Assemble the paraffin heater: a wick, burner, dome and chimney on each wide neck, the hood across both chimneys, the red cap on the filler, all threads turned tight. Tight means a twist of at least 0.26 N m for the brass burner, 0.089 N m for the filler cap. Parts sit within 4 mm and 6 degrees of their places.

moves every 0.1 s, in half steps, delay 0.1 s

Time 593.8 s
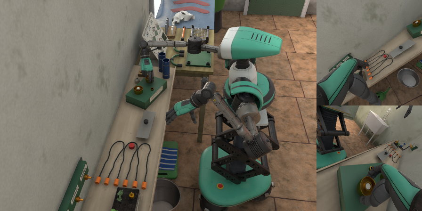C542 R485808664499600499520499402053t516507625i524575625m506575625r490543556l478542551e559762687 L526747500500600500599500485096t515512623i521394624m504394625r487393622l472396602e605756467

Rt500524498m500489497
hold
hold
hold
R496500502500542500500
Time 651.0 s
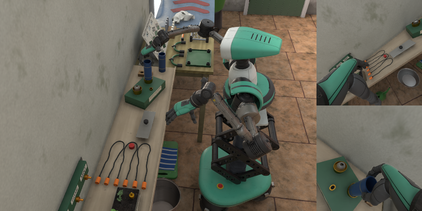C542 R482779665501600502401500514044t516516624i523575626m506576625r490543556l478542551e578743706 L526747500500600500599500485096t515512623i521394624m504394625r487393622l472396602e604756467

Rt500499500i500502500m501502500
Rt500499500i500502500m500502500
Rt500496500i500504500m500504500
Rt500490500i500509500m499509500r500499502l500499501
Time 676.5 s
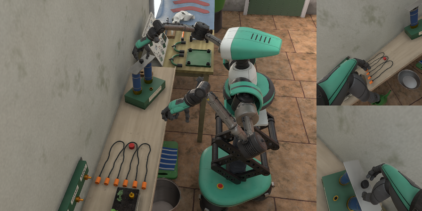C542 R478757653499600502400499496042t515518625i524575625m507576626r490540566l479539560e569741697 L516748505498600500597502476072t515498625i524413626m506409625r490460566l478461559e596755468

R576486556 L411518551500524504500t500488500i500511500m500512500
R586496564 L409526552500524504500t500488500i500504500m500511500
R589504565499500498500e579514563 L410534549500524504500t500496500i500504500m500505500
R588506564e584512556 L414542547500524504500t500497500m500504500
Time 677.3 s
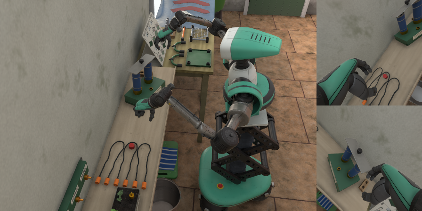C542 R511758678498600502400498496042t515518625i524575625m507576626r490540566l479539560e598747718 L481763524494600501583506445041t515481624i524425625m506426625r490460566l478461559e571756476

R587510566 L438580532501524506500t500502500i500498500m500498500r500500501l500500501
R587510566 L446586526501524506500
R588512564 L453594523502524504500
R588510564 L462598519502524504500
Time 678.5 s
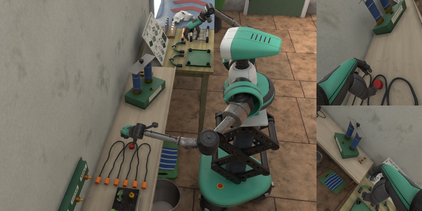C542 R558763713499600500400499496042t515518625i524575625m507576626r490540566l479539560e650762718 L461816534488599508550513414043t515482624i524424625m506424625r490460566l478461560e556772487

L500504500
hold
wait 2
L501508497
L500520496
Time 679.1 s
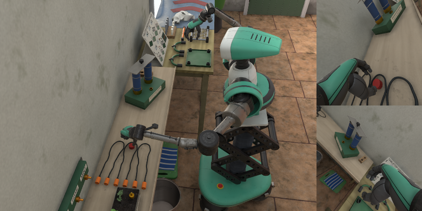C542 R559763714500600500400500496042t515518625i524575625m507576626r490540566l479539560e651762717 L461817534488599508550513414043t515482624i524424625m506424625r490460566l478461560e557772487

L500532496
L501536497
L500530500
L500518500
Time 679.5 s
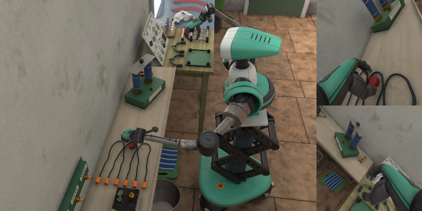C542 R559763714500600500400500496042t515518625i524575625m507576626r490540566l479539560e651762717 L461823533488599508550513414043t515482624i524424625m506424625r490460566l478461560e557774488

hold
hold
L501500502
hold
L500500500
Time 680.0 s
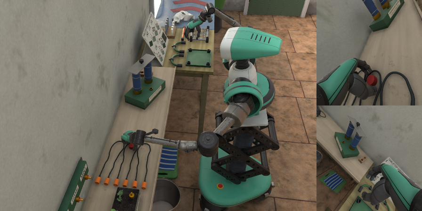C542 R559763714500600500400500496042t515518625i524575625m507576626r490540566l479539560e651762717 L461825533488599508550513414043t515482624i524424625m506424625r490460566l478461560e557775488

hold
L500498500500502500500t500495500i500504500m500504500
hold
L500500500500502500500i500504500m500504500
Lt500496500i500504500m500504500
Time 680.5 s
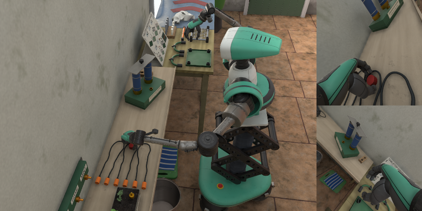C542 R559763714500600500400500496042t515518625i524575625m507576626r490540566l479539560e651762717 L461825533488599508549513414035t515477624i524428625m506428625r490460566l478461560e556775488

L502500499500502500500i500504500m500504500
Lt500497500i500504500m500504500
L499500498500502500500t500497500i500504500m500504500
L499500498500504500500t500501500i500504500m500499500
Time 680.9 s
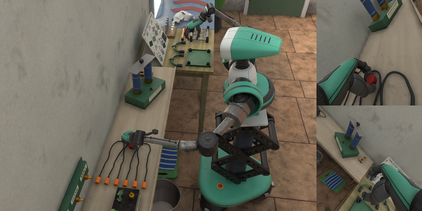C542 R559763714500600500400500496042t515518625i524575625m507576626r490540566l479539560e651762717 L461826533488599509548513413029t515475624i524432625m506431625r490460566l478461560e556776488

Lt499500500i500499500m501500500
Lt500494499i500501500m500502500r500500499l501500499
Lt501487497i499503499m500506498r500500497l501500497
Lt501491498m500504499
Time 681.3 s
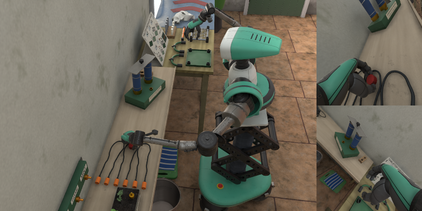C542 R559763714500600500400500496042t515518625i524575625m507576626r490540566l479539560e651762717 L461826533488599509546513412027t515474624i524432625m506432625r490460565l479461559e556776489

Lt501491498i499505499m500505498r500500497
L501492502500498500500m500505498r500500497l500500498
L501480502500496500500t500490498i500506499m500506498r500500497l501500498
L505464511500488500500t500489498r500500497l501500498
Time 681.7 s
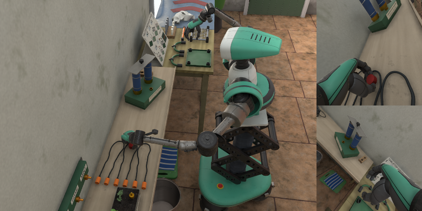C542 R559763714500600500400500496042t515518625i524575625m507576626r490540566l479539560e651762717 L461825534488599509547513413026t516474624i523433625m506432625r490460562l479460556e556776489

L511446530500480500500r500500497l500499498
L517438554500472500500l500500498e515468480
L524440573500466500500t501488497r500499497l500500498e511466484
L529450588500464500500t501486496i499506498m499507498l500499498
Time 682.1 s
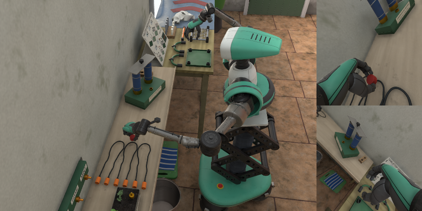C542 R559763713500600500400500496042t515518625i524575625m507576626r490540566l479539560e651762717 L464812544487599506564513424026t515474624i524433625m507432625r491460559l479460553e559769485

L532460595502464499500t501485496i499507498l500499498
L531466598502462499500r499499499
L531472598500462500500l500499499
L530476601500464500500r499499499
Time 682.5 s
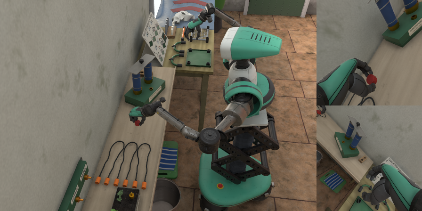C542 R559763713500600500400500496042t515518625i524575625m507576626r490540566l479539560e651762717 L470805562486599503580513441025t515473624i524433625m506433625r490459557l479459551e557767486

L530480601500464500500
L530484601500462500500e443498569
L528486601500462500500r500498499e442494581
L526488602500462500500e443496593
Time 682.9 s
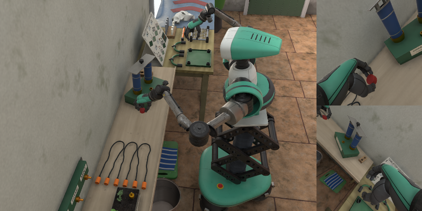C542 R559763713500600500400500496042t515518625i524575625m507576626r490540566l479539560e651762717 L477801586486599498594513468025t515473624i524433625m506433625r490458556l478458551e543767502

L527492604500462500500e447498607
L527496604500464500500e456498616
L526496602500464500500e465496623
L524500603500464500500e478496631
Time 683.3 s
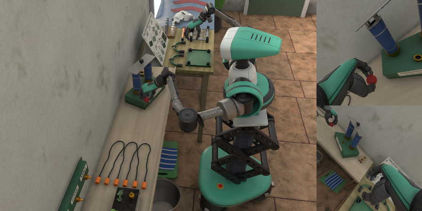C542 R559763714500600500400500496042t515518625i524575625m507576626r490540566l479539560e651762717 L483800609487599495599513495025t515473624i524433625m506433625r490457556l478458551e534767527

L522504604499464503500e489496637
L520506603499464503500e503496639
L516512600500466500500e518494637
L513514588500470500500e526480622
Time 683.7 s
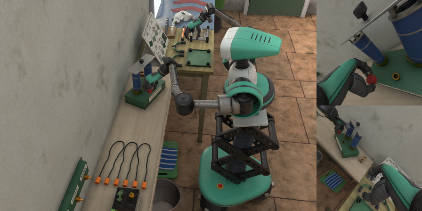C542 R559763714500600500400500496042t515518625i524575625m507576626r490540566l479539560e651762717 L487802630489599491597512522025t515473624i524433625m506433625r490457556l478458551e534766556

L507516569501476502500e528470601
L500516548501482502500e526478574
L497512528501488502500e520492544
L499508512
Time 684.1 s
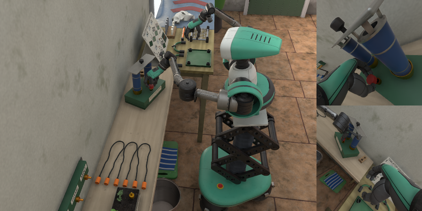C542 R559763714500600500400500496042t515518625i524575625m507576626r490540566l479539560e651762717 L488805641490599489593513535025t515473624i524433625m506433625r490457556l478458551e539761571

hold
L500500500
L500500500
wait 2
L498510501502500499500
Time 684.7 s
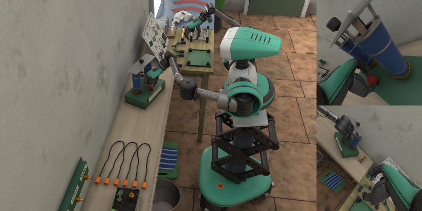C542 R559763714500600500400500496042t515518625i524575625m507576626r490540566l479539560e651763717 L487806642490599490592513536025t515473624i524433625m506433625r490457556l478458551e540762574

L496518502
L498514501
L502506499
L504504500
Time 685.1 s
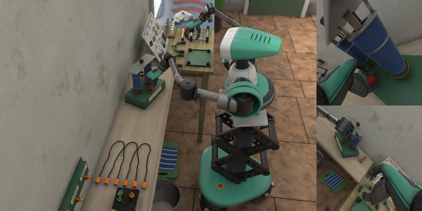C542 R559763714500600500400500496042t515518625i524575625m507576626r490540566l479539560e651763717 L487808643490599490592513536025t515473624i524433625m506432625r490457556l478458551e540763574

L503502501
L501500502
L499500503
L498500501
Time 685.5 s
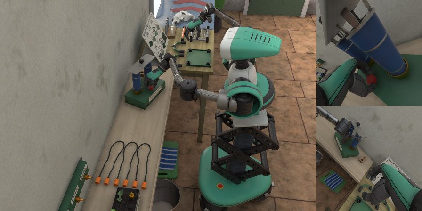C542 R559763714500600500400500496042t515518625i524575625m507576626r490540566l479539560e651763717 L487809643490599490592513536025t515473624i524433625m506432625r490457556l478458551e540763575

L497500497
L498502496
L502504499
hold
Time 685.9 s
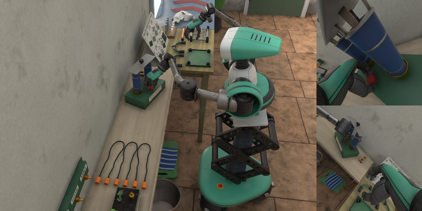C542 R559763714500600500400500496042t515518625i524575625m507576626r490540566l479539560e651763717 L487809643490599490592513536025t515473624i524434625m506433625r490457556l478458551e540763574

hold
L499502498500542500500
L501502497500584500500e458496392
L502504495501600497500
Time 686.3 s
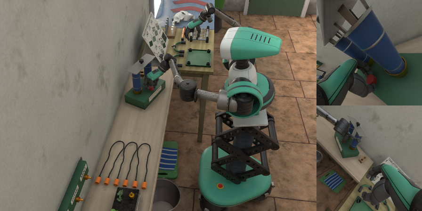C542 R559763714500600500400500496042t515518625i524575625m507576626r490540566l479539560e651762717 L487810643489599491596513525025t515473624i524434625m505433625r490457556l478458551e538764570

L502504495501602497500
L501506497501602497500e485506397
L501506497499602498500
L501506497501594497500e499502439
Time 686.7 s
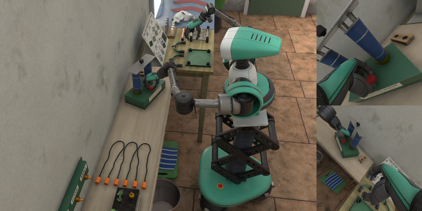C542 R559763713500600500400500496042t515518625i524575625m507576626r490540566l479539560e651762717 L487810643486599501588512454025t515473624i524434625m505433625r490457556l478458551e532764547

L499506498502584499500i498507498m501507498
L499506498502578499500
L498506501501576497500
L498504501501576497500
